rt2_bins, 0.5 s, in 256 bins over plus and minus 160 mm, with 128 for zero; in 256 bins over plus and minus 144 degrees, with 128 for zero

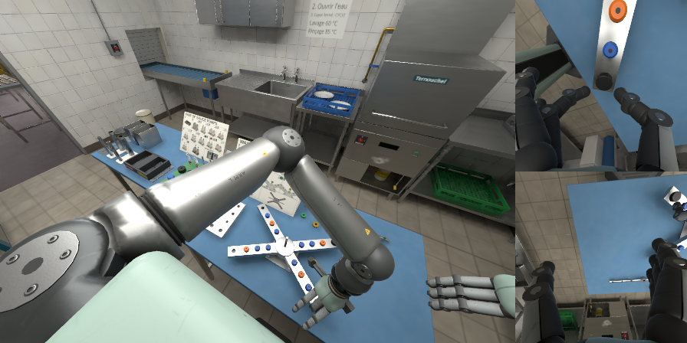R 397 -324 335, 0 0 -100, 0 100 0, 126, tips 0 -75 145, 23 74 147, 0 74 147, -23 74 147. L 323 -76 115, -9 4 -99, 85 -51 -10, 32, tips 0 27 145, 23 -85 141, 0 -22 145, -23 -85 141. Base. Head 30 43. Camera 127 38 786, 63 37 -69, 50 -86 0

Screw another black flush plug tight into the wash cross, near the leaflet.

0 128 128 128 128 128 128 0 128 128 128 128 128 128 128 128 128 128 128 128 136 213 149 128 128 129 179 128 128 128 128 120 123 128 128 128 128 121 123 128 128 128 128 128
